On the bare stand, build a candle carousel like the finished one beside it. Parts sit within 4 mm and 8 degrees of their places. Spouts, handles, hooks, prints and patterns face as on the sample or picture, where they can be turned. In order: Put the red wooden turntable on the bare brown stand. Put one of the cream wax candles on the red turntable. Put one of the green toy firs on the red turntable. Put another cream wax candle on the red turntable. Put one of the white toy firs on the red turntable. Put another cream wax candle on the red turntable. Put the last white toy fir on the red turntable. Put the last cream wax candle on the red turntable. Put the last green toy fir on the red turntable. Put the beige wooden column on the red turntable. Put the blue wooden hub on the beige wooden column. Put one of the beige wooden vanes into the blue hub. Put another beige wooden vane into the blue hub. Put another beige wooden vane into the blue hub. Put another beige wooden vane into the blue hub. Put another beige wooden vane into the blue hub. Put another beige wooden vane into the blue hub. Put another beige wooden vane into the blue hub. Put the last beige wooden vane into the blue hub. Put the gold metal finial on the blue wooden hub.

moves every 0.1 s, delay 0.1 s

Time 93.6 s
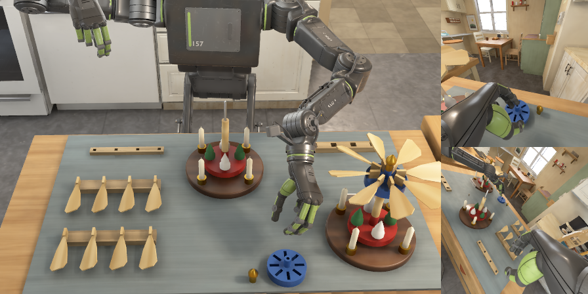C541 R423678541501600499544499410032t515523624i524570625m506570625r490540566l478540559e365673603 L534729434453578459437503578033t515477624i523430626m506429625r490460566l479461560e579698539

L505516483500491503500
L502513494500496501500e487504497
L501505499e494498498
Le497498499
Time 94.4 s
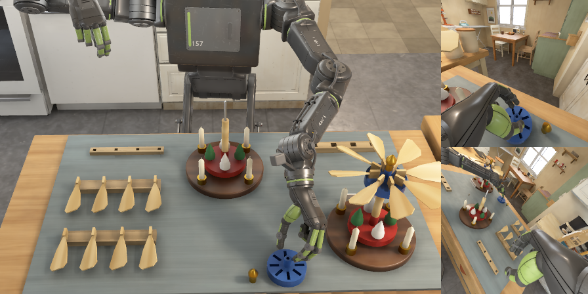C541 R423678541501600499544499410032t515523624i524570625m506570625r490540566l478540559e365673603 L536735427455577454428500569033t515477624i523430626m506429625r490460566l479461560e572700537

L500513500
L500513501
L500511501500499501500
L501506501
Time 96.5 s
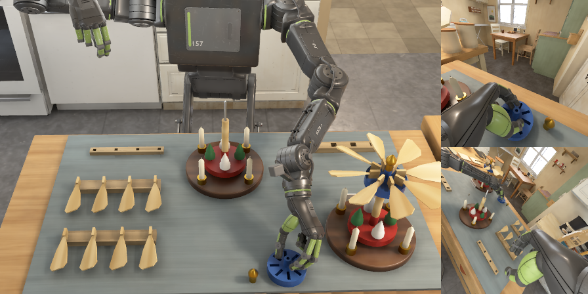C541 R423678541501600499544499410032t515523624i524570625m506570625r490540566l478540559e365673603 L536743426455576453428499569024t515473624i523435626m506433625r490460566l479461560e570704537

Lt500496500i500506500m500499500
Lt500496500i500506500
Lt500496500i500506500
Lt500496500i500506500
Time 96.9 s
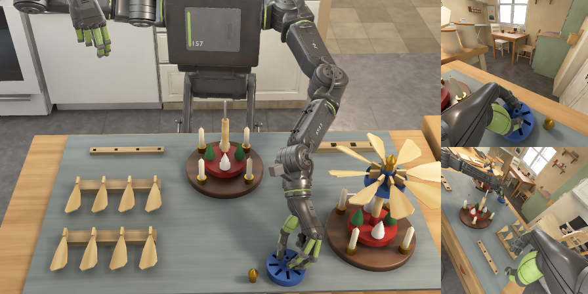C541 R423678541501600499544499410032t515523624i524570625m506570625r490540566l478540559e365673603 L536743426455576453428499569016t515469624i524442626m506433625r490460566l479461560e570704537

Lt499500500i500505500
Lt500496498i499503498m500502499l500500499
Lt501492497i499504497m500504498r500500497l500500497
Lt501491497i499503498m500504499l501500497
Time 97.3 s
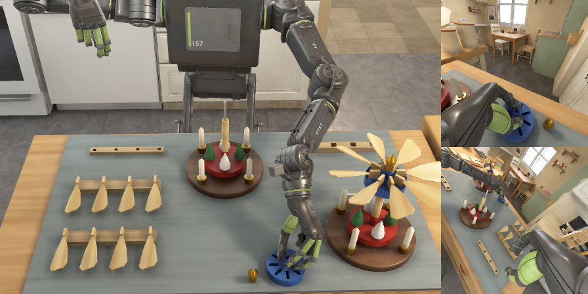C541 R423678541501600499544499410032t515523624i524570625m506570625r490540566l478540559e365673603 L536743426455576453428499569013t515467624i524445626m506434625r490460566l479461559e570704537

L500491503500502500500i500503499r500500497
L498479507500504500500r500500497l501499498
L495468517500507500500t500498500m500502500l500500498
L490462531500512500500t500500501m500501500r500500497l500500498e534484510
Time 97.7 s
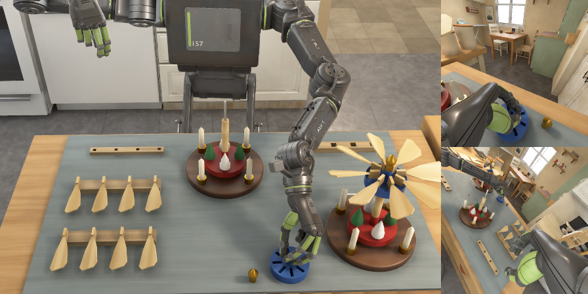C541 R423678541501600499544499410032t515523624i524570625m506570625r490540566l478540559e365673603 L534737428453576455431499572002t516460622i523448624m506437624r490460562l479460556e576701538

L487460540500514501500t500498500m500501500r500500497l500500498e537483513
L485460543500515501500t499502502i500501501m500503501r500500506l500501505e533486515
L484460544500516500500t499501502e528485514
L484459544500516500500t499500502m500504501
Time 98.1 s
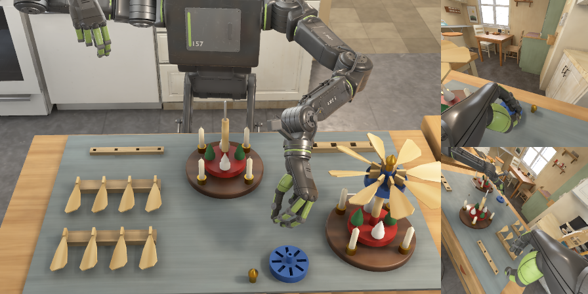C541 R423678541501600499544499410032t515523624i524570625m506570625r490540566l478540559e365673603 L528720446445576465447500585002t515461623i524448625m506439625r491460563l479461557e591694545

L489472532501512500500t500497500m500505500
L495485514t500496500m500505500
Lm500505500
Lt500497500m500505500
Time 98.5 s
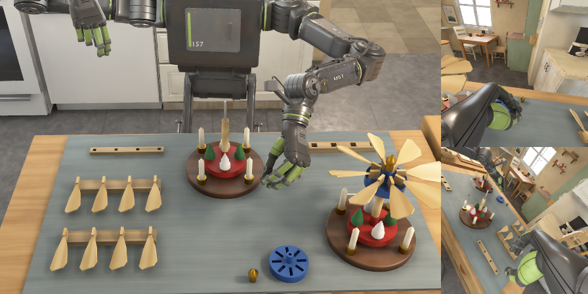C541 R423678541501600499544499410032t515523624i524570625m506570625r490540566l478540559e365673603 L524710456441576473458500591000t515459625i524449625m506445625r491460566l479461560e595691547

Lt501496498i500502499m500501499r500500499
Lt501490497i499505499m500503498r499500498l500499498
L501499500t501487495i498506498m499504497l501500498
L501503492500499499500t501495498i499501499m500500499r500500498
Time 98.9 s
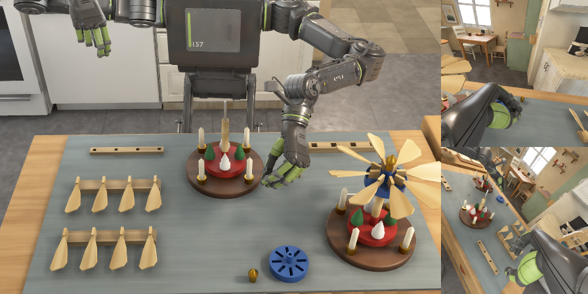C541 R423678541501600499544499410032t515523624i524570625m506570625r490540566l478540559e365673603 L524710456441576473459500591000t515457624i524449626m507447625r490460565l479461559e595691547

L500508481501497499500t501509500i501489501m500490500r500500501l501500500
L502516470502493498500t501519501i501485501m500484501l500500501
L506522465503489496500t500520501i500486500m500485501r500500502
L515526466503485494500i499489499l500500501
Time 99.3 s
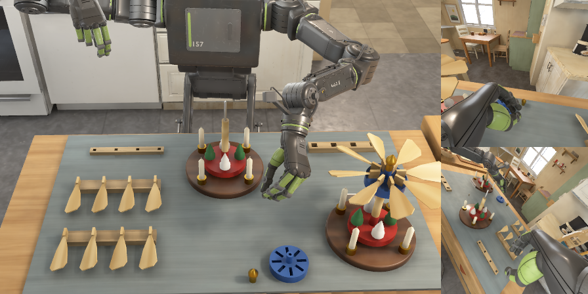C541 R423678541501600499544499410032t515523624i524570625m506570625r490540566l478540559e365673603 L525716446445578471452499588016t515468624i524438626m506435625r490460565l479461559e585693541

L523527470504482493500
L525525473504483493500
L522523476503485494500
L514521484501490496500
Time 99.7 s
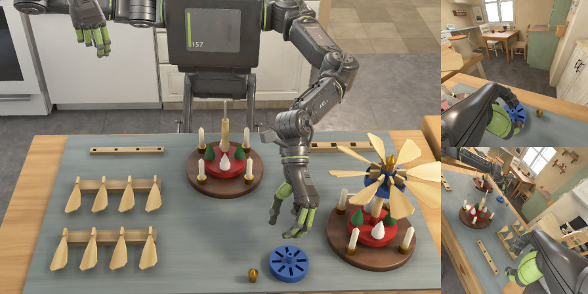C541 R423678541501600499544499410032t515523624i524570625m506570625r490540566l478540559e365673603 L534728432460585465433498574032t515477624i523430625m506430625r490460566l479461560e570694536

L507519493500495498500
L504511499
L502503501500499500500
L502499501
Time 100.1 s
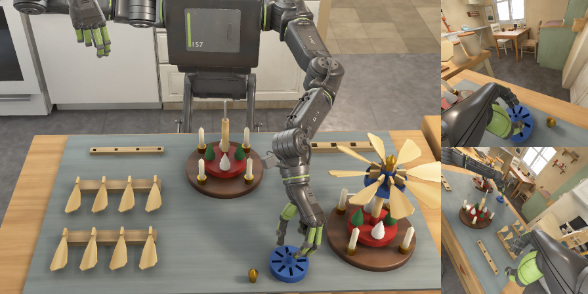C541 R423678541501600499544499410032t515523624i524570625m506570625r490540566l478540559e365673603 L536735429464586464428500569032t515477624i523430625m506430625r490460566l479461560e567697535

hold
L501499501
L502504502
L503509502e500503499
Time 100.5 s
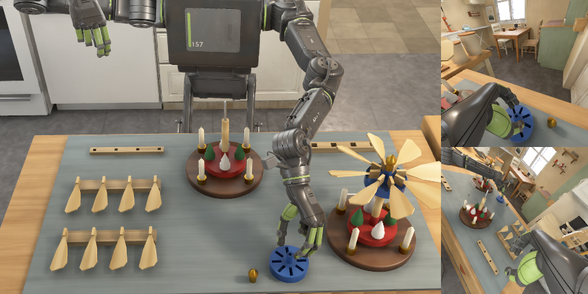C541 R423678541501600499544499410032t515523624i524570625m506570625r490540566l478540559e365673603 L537735429465586464428499569032t515477624i523430625m506430625r490460566l479461560e567697535

L503513502e500504500
L502514501e498505500
L501511501
L500507501
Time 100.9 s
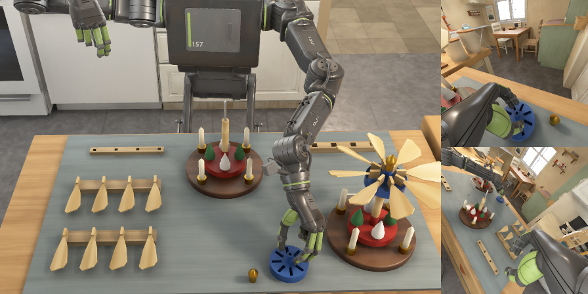C541 R423678541501600499544499410032t515523624i524570625m506570625r490540566l478540559e365673603 L537742429465586464428499569032t515477624i523430625m506430625r490460566l479461560e567699535

hold
hold
hold
Lt500494500i500505500m500505500
hold
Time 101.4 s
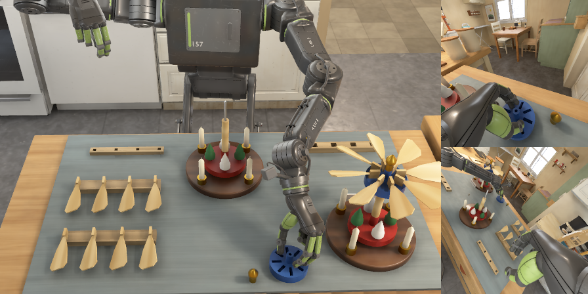C541 R423678541501600499544499410032t515523624i524570625m506570625r490540566l478540559e365673603 L537743429465586464428499569032t515477624i523430625m506430625r490460566l479461560e566699535

Lt500494500m500505500
Lt500495500i500505500m500505500
Lt500496500i500505500m500505500
Lt500496500i500505500m500505500
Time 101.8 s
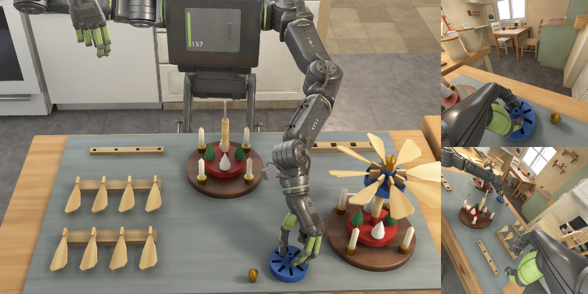C541 R423678541501600499544499410032t515523624i524570625m506570625r490540566l478540559e365673603 L537743429465586464428499569018t515469625i523436625m506437625r490460566l479461560e566699535

Lt500495500i500505500m500505500
Lt500495500i500505500m500505500
Lt500500499i500505500m500500499
Lt500497499i500501500m500502499
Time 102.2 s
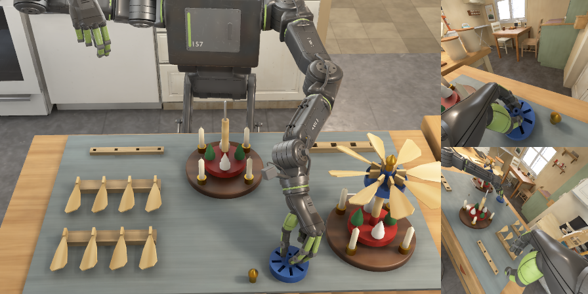C541 R423678541501600499544499410032t515523624i524570625m506570625r490540566l478540559e365673603 L537743429465586464428499569011t515467625i524442626m506441626r490460566l479461560e566699535

Lt501491497i500502498m500504498r500500499l500500499
Lt501486496i499504498m500507498r500500497l500500497
L500493503m499506498l501500497
L498480507t501489497r500500497
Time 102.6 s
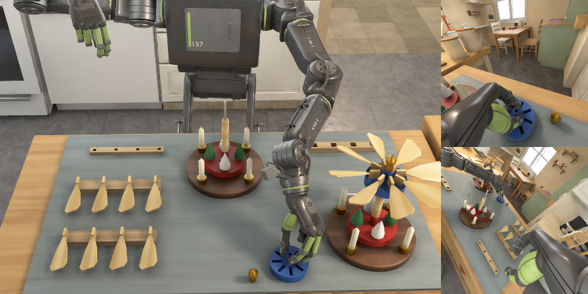C541 R423678541501600499544499410032t515523624i524570625m506570625r490540566l478540559e365673603 L537743429465586464428499569009t515465624i524442625m507441626r490460564l479461558e567699536

L493467514500502500500m499507497r500500497l501499497
L485460526500504500500
L479459535500506501500t500489497i499505499m500508497r500500497
Re500500500 L476459539501508501500t500488496i499505498m500509496r500500497l500500498e522481508
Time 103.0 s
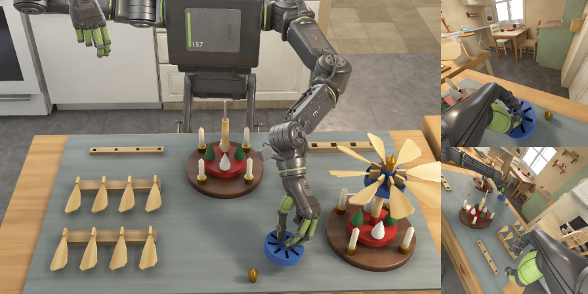C541 R423678541501600499544499410032t515523624i524570625m506570625r490540566l478540559e365673603 L532729437463586465430500572007t516464624i523443625m506441626r490460561l479460555e576693538

L475460540501511500500t500487496i499506498m500510496l500500498e518480507
L476460541501512500500i499505498r500499497l500500498e517483508
L477460541501513500500l500499498e513483507
L477458540500515500500e511482507
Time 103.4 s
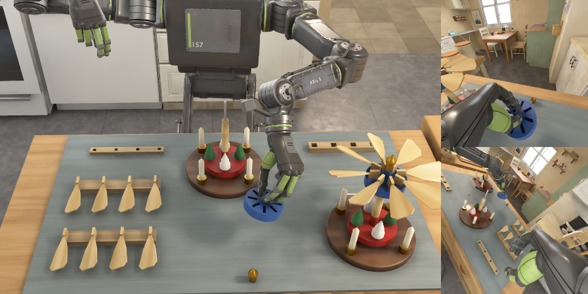C541 R423678541501600499544499410032t515523624i524570625m506570625r490540566l478540559e365673603 L521711455458586471442499582007t516464624i523444625m506441626r490460558l479460552e584685541

L479461541500517500500e512485508
L480459542500518500500r499498499l500499499
L481460544501518500500
L483461545501518500500
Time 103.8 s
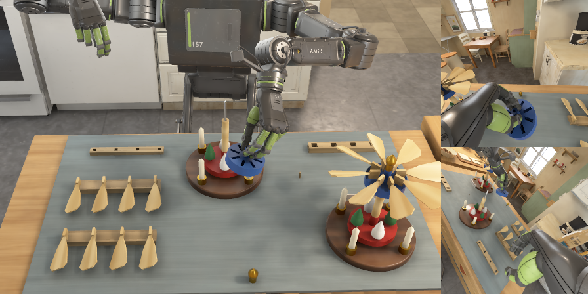C541 R423678541501600499544499410032t515523624i524570625m506570625r490540566l478540559e365673603 L512694473453586482464500593007t516464624i523444625m506441626r490458556l478459551e588678544

L484463546501518501500
L486466549501517501500
L488473550500515500500e507487508
L491484548500512500500e509491508
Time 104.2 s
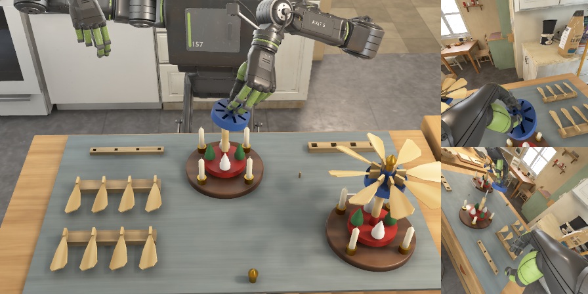C541 R423678541501600499544499410032t515523624i524570625m506570625r490540566l478540559e365673603 L505680494450586494489500599007t516464624i523444625m506441626r490457556l478458550e591673548

L494498538501509500500e509499506
L497512522501506500500
L499516509
L500508502
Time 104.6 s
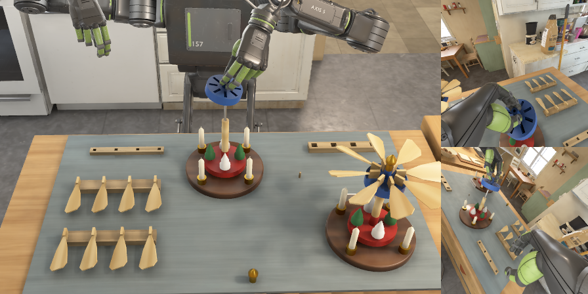C541 R423678541501600499544499410032t515523624i524570625m506570625r490540566l478540559e365673603 L502681508450587500500500600007t516464624i523444625m506441626r490457556l478458550e594674549

hold
L501499501
hold
hold
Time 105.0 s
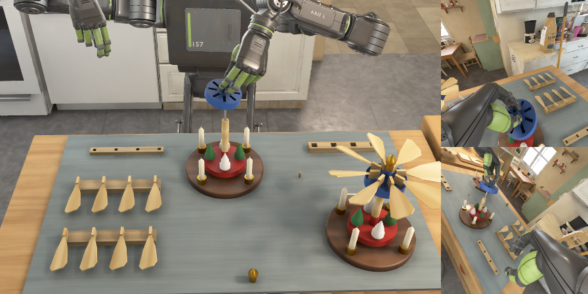C541 R423678541501600499544499410032t515523624i524570625m506570625r490540566l478540559e365673603 L502682508450587501500499600007t516464624i523444625m506441626r490457556l478458550e595674549

Lt499487496i499503499m499510495r500499500
hold
hold
L500497501497500494500
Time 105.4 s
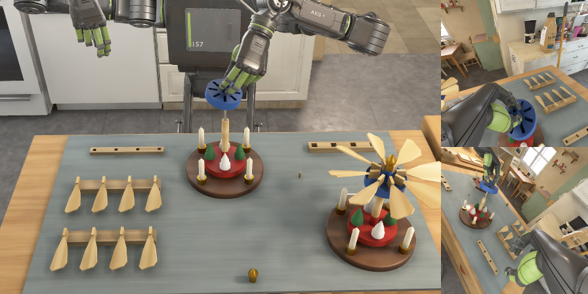C541 R423678541501600499544499410032t515523624i524570625m506570625r490540566l478540559e365673603 L502682508450587501500499600007t515464624i523444625m505441626r490457556l478458550e595675549

L499496501495501487500
L498497501495501485500
L498499502495500486500
hold
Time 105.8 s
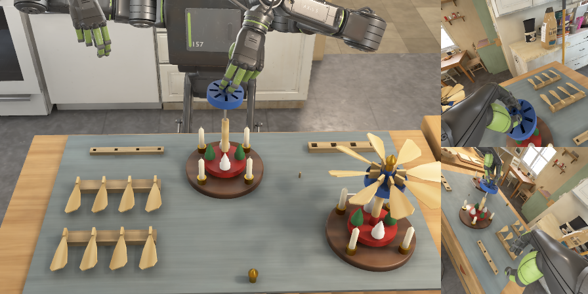C541 R423678541501600499544499410032t515523624i524570625m506570625r490540566l478540559e365673603 L502682507466594495502506600007t515464624i523444625m505441626r490457556l478458550e589668547

L501499501499500497500
hold
hold
L501500502499501501500
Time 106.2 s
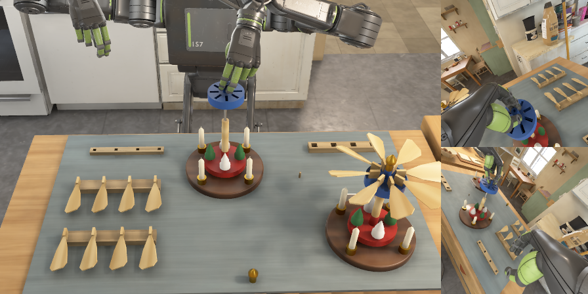C541 R423678541501600499544499410032t515523624i524570625m506570625r490540566l478540559e365673603 L502682507471595493502507600007t515464624i523444625m505441626r490457556l478458550e588668547

L500502502499502501500
L501503502
L502503501t498487496m500511495
L502504501
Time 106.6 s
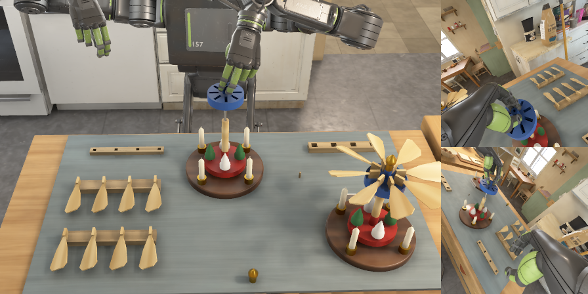C541 R423678541501600499544499410032t515523624i524570625m506570625r490540566l478540559e365673603 L502683508470595493504508600007t515464624i523444625m505441626r490457556l478458550e589669547

L501505501
L501506501
L501505501
L501502501
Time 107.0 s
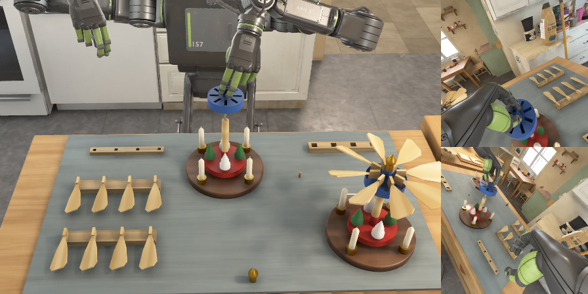C541 R423678541501600499544499410032t515523624i524570625m506570625r490540566l478540559e365673603 L502686508470595493504508600007t514464625i523444625m505441626r490457556l478458550e589670547

hold
hold
L501511501
L501522502
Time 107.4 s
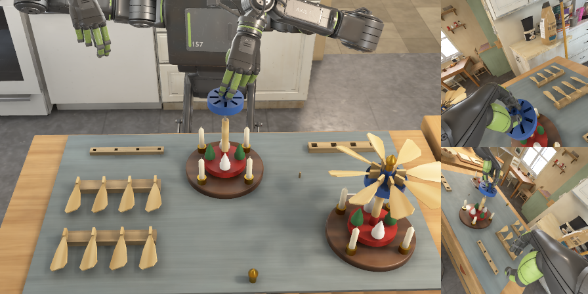C541 R423678541501600499544499410032t515523624i524570625m506570625r490540566l478540559e365673603 L502687507470595493503508600007t514464625i523444625m505441626r490457556l478458550e590672547

L502523501
L502518501t499489496i500502499m500510495e505507501
L501514501t498491497i500501500m501509496
L501510501t498490496i500502499m500509495
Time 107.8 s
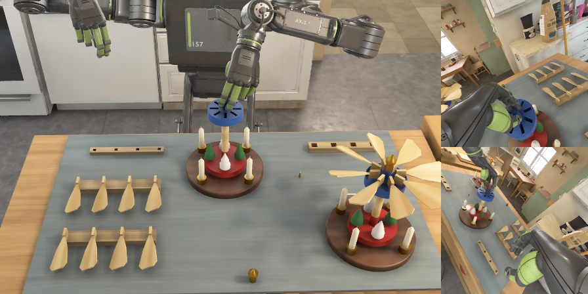C541 R423678541501600499544499410032t515523624i524570625m506570625r490540566l478540559e365673603 L502697508470595493503508600007t514464624i523444625m505441626r490457556l478458550e591675547

L502506501t498491497i500501500
Lt499491497
Lm500509496
hold
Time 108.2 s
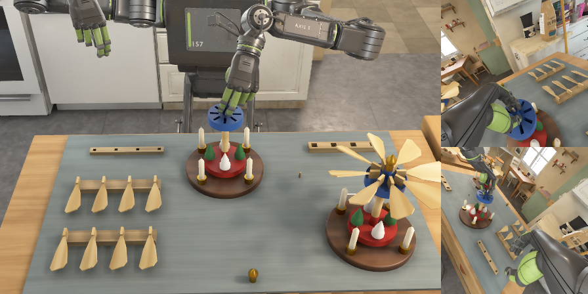C541 R423678541501600499544499410032t515523624i524570625m506570625r490540566l478540559e365673603 L502699507470595493503508600007t514465624i523444625m506441626r490457556l478458550e592676547

Lt499493498m500507497
Lt500498499i500501500m500502499
Lt500501500i500499500m499499500
Lt500503500i500496500m499497500
Lt500505500i500494500m500495500
Lt500512500i501486500m500489500r500502503l500502503
L501499502t500510500i500489500m501492500r500501503l500501503
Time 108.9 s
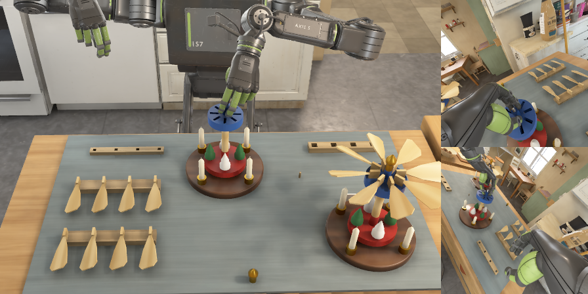C541 R423678541501600499544499410032t515523624i524570625m506570625r490540566l478540559e365673603 L502699507470595493503508600016t514469624i524439625m505436626r490457556l478458550e592676547

Lt501506500r500502506l501502506
Lr500501504l501501503
Ll500500502
L501497501r500500502l500500502
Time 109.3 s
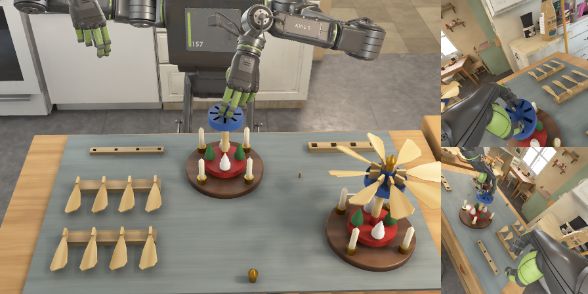C541 R423678541501600499544499410032t515523624i524570625m506570625r490540566l478540559e365673603 L502699508470595493503508600032t515477624i524430625m506430626r490459562l479461556e592676547

L501486501r500500502
L503473501500501500500r500500502
L513466505500504498500r500500502l500500502
L525464510499507496500
